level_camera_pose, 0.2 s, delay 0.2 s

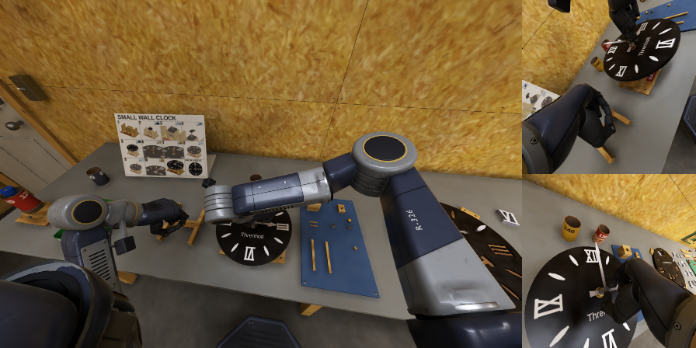R -17 498 292, -4 100 -1, 71 4 70, 2, tips 17 33 108, 19 56 107, 6 45 63, -10 43 56, -22 42 51. L -255 490 257, 1 100 0, -68 0 -73, 0, tips 17 -40 105, 19 -51 108, 7 -44 68, -10 -41 60, -22 -40 55. Base. Camera 633, 0 70 71, 100 0 0
R496624323496600499571504570002t500500500i500500500m500500500r500500500l500500500 L436622314501600500432500427000t500500500i500500500m500500500r500500500l500500500 B500500500

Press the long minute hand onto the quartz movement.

R496625323491599494572510568000t500507497i501494496l501500501 L436622314500600500432500427001t500499500i501502499l501500499
